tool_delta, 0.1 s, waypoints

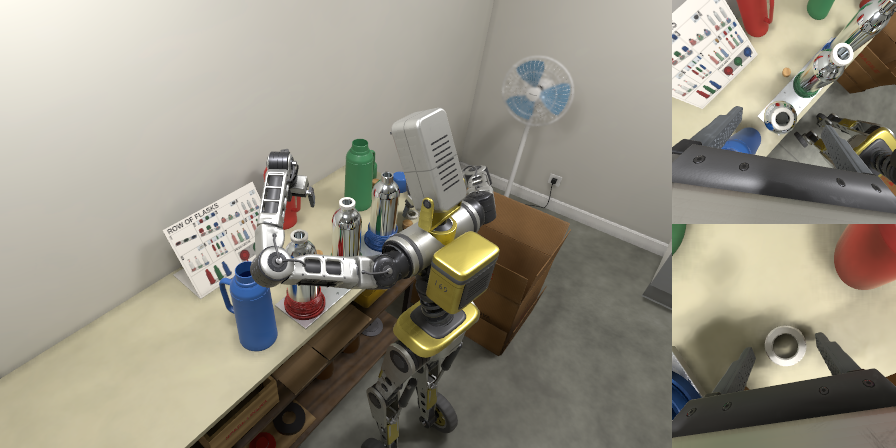R 358 1296 1641, -14 97 21, 83 0 55, 84. L -131 827 1098, 8 91 41, 98 0 -19, 110. Base. Camera 2106, 0 64 77, 100 0 0

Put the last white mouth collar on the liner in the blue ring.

R497500510500499499500 L500500500499500500500 B500500500
